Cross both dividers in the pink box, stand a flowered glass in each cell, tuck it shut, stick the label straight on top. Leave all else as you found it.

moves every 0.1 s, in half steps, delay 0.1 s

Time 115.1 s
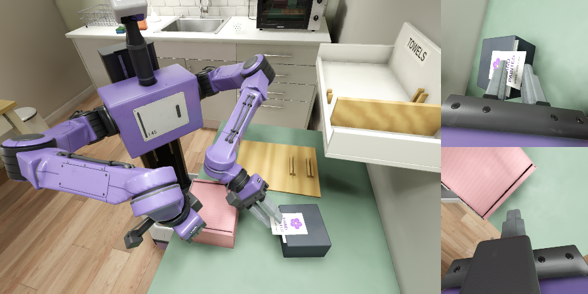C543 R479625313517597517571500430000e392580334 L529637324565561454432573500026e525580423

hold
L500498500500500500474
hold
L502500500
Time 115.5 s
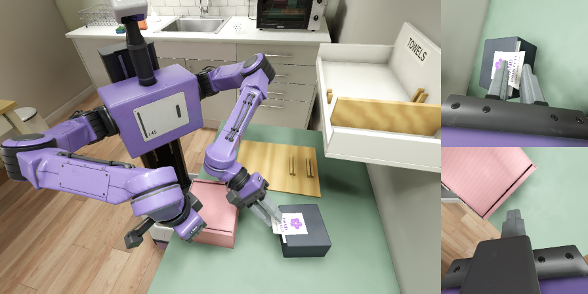C543 R479625313517597517571500430000e392580334 L528636324565561454432573500006e525579424

hold
hold
hold
L496490498500500498500
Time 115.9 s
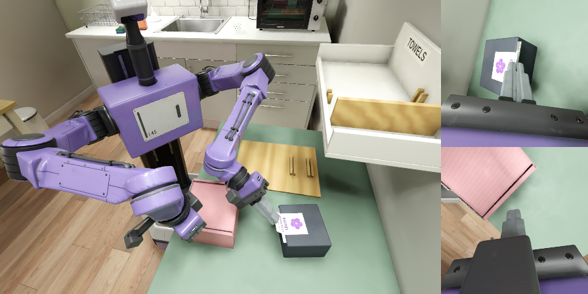C543 R479625313517597517571500430000e392580334 L529636324565560454432573499000e524579424

L488476498500502494500
L478458500500504492500
L462448509500506488500
L447442525498508486500
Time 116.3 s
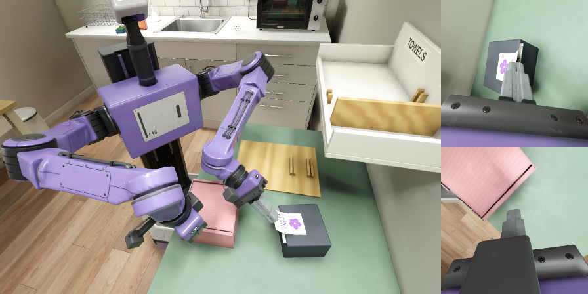C543 R479625313517597517571500430000e392580334 L527632324566559453434575500000e523577424

L431444541498510482500
L415454552498510480500
L399470554498510478500
L387484550500510476500
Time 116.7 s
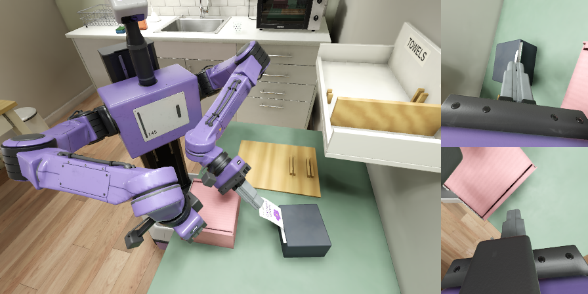C543 R479625313517597517571500430000e392580334 L517624330569552449441581502000e520570426

L379496547500512476500
L375502545500512476500
L373508541498512476500
L371514537498512476500
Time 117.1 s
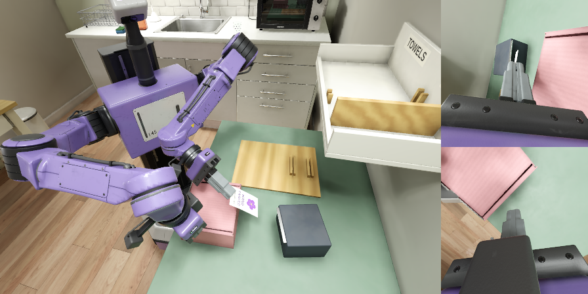C543 R479625313517597517571500430000e392580334 L498623337571543444452587505000e510563425

L377520529498512478500
L408518520498508484500
hold
L478504504500502496500
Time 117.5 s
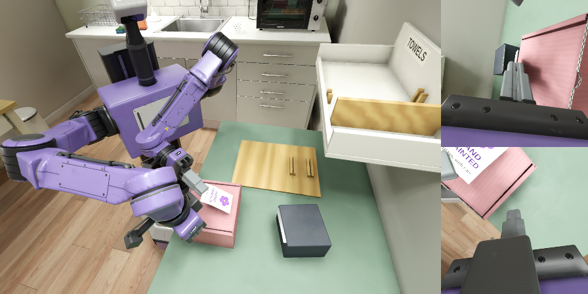C543 R479625313517597517571500430000e392580334 L481625341572534440462592507000e495561421

L494502502
hold
hold
R521510536 L494514500
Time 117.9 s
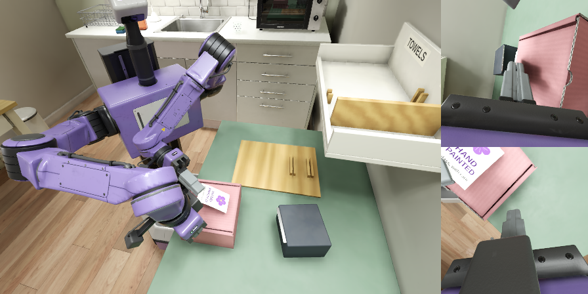C543 R479625313517597517571500430000e392580334 L479626341572533439463593507000e493561420

R543520569500502500500 L488526500
R564528599 L486534502
R570532609e538494513 L488534502
R566532607e540500511 L490532504
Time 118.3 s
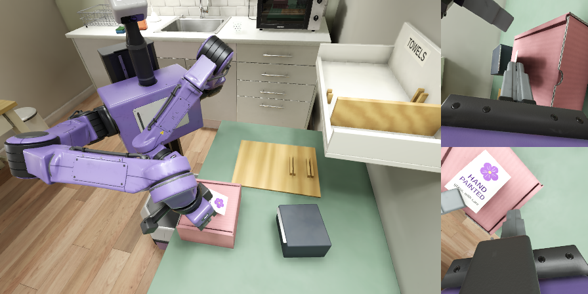C543 R485628322517597517571500429000e394579335 L477629341572533439463593507000e491562418

R558534599 L490530502
R542540581 L492522502
R527546565
R513544542
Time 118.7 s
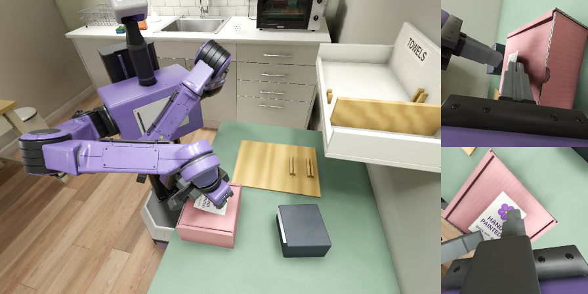C543 R493633337517597517571500429000e400579337 L476634342572533439463593507000e489565416

R506536522 L500502500
R502524508
L500500500500500500512
hold
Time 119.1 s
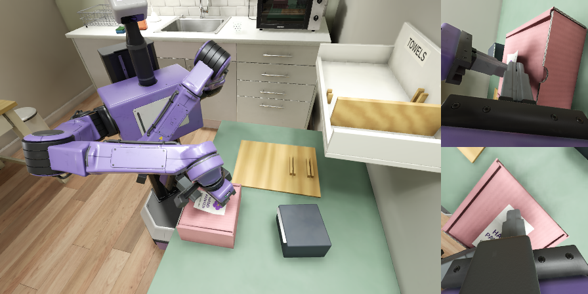C543 R494638341517597517571500429000e402580337 L476634342572533439463593507000e489565416

hold
hold
hold
Le520514492
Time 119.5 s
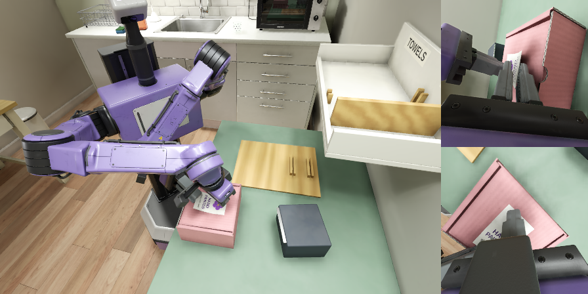C543 R494638341517597517571500429000e402580337 L476634342572533439463593507012e489565416

Le536528485
Le550542481
L496500500e540540481
L484496502
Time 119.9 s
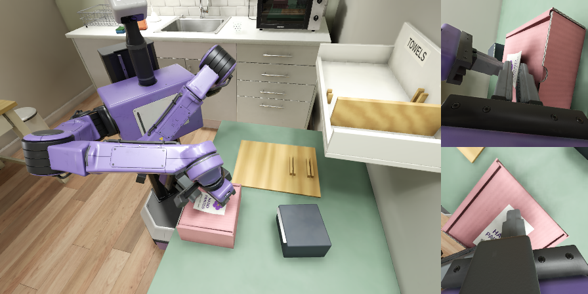C543 R494638341517597516571500429000e402580337 L476634342572533439463593507012e493568414

L468492505
L458490507
L460490507
L472494505
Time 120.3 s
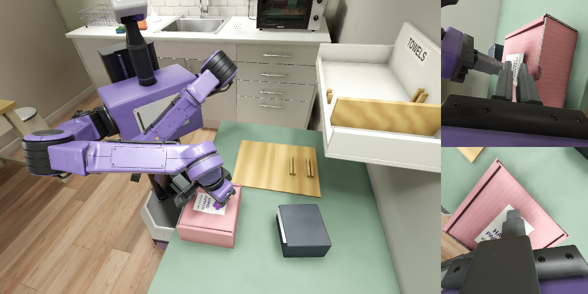C543 R494638341517597516571500429000e402580337 L471633342572533439463593507012e494571412

R500502502 L498488514498496498500
R498490502 L529472537492486490500
R484482504 L555452561488478484500
R458484511 L570438581486470478500
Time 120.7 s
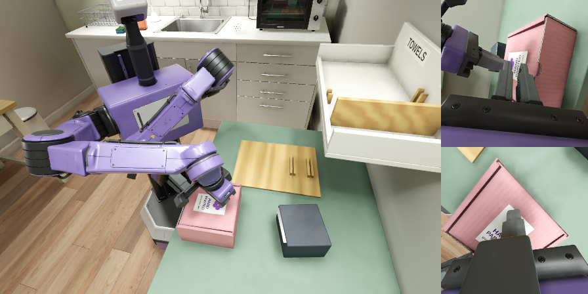C543 R494638341517597517571500429000e402580337 L471630345575531441465594504012e491569413

R444496511 L572432593486468476500
R454516509 L572430599486466476500
R474524505 L560440587488470478500
L543458559
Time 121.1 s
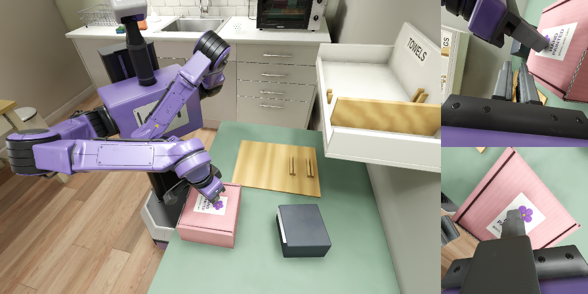C543 R487637342517597517571500429000e395578336 L481620359586517452477597492012e489560420

L525478533
R498510500
R498502500
R496490500
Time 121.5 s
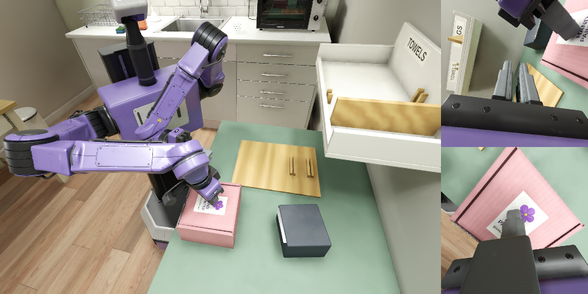C543 R487638342517597517571499429000e394578336 L485616365590512457482598488012e487555425

R482482504e482498498
R458486509
R446498511
R454516509
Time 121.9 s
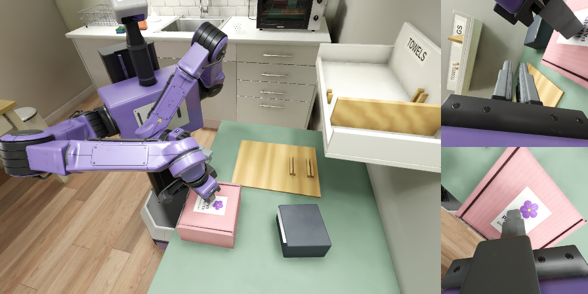C543 R484637343517597517571500429000e392578335 L486616365590512458482598488012e487555425

R474522505
R490520502
hold
hold
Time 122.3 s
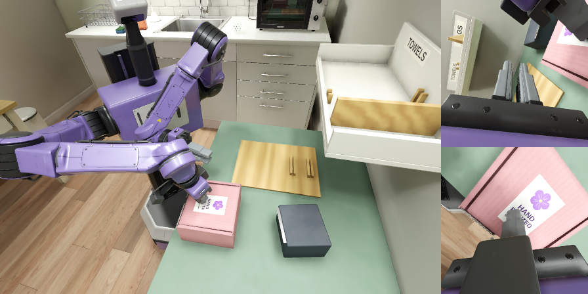C543 R479638343517597517571500429000e386578334 L485616365590511458482598488012e487555425

hold
R500486500 L506490508498496498540
R496462496502500500540 L512480520498494496540
R478444476500500500540 L517472530496490494540
R457436455500500500540 L517468536498490494540
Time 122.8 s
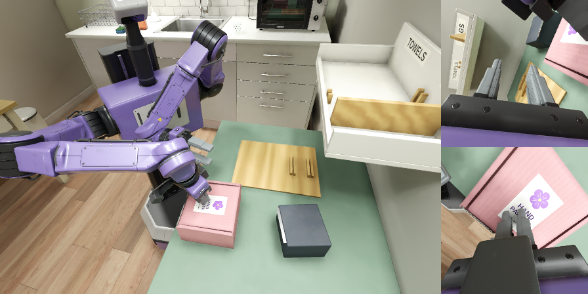C543 R479636343517597517571500429027e386578335 L486615366591510459483598487052e487554426

R441440435500500500540e446498499 L517466538498488494540
R432444423500500500540 L519468536498488494513
R430446419500500500514 L519468534498488494500
R432448425 L519470534498490494500
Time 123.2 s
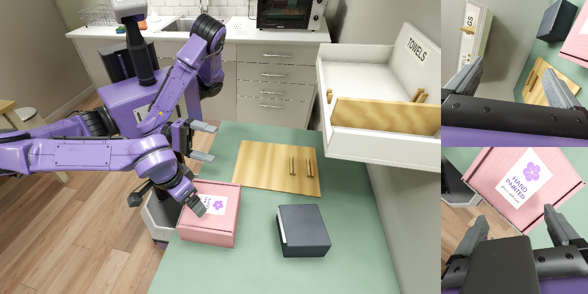C543 R471627334517597517571500429094e379576335 L489610372593507464487598485094e486551431

R449462445 L513476526498492496500
hold
hold
hold
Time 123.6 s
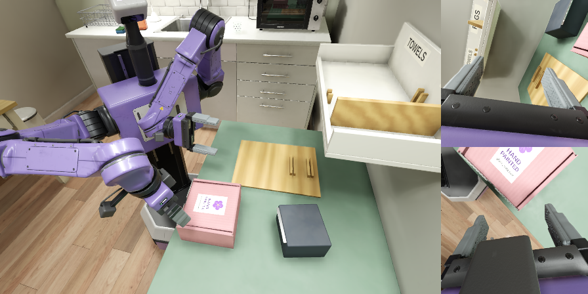C543 R463621325517597517571500429094e373576335 L491606375595505468490598484094e486548435

R500498498 L502500502
hold
hold
hold
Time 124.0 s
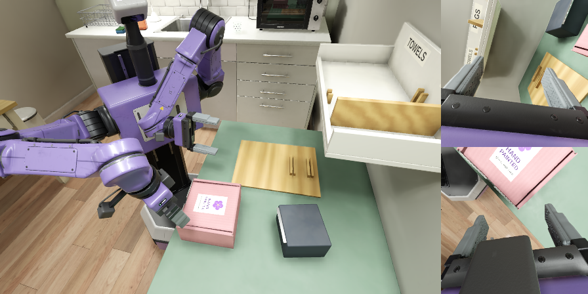C543 R463621325517597517571500429094e372576336 L491606376595505468490598484094e486548435

L500500500
hold
hold
hold
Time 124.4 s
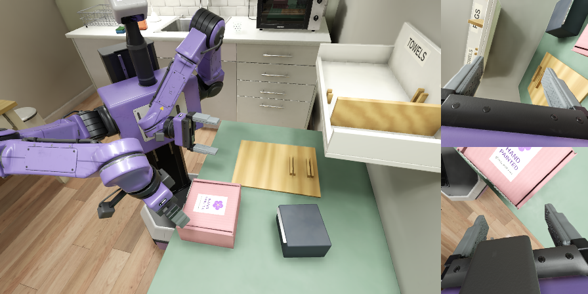C543 R463621325517597517571500429094e372576336 L491606376595505468490598484094e486548435

hold
hold
hold
hold
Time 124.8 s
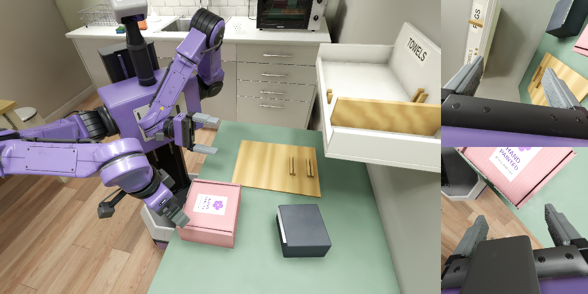C543 R463621325517597517571500429094e372576336 L491606376595505468490598484094e486548435

done
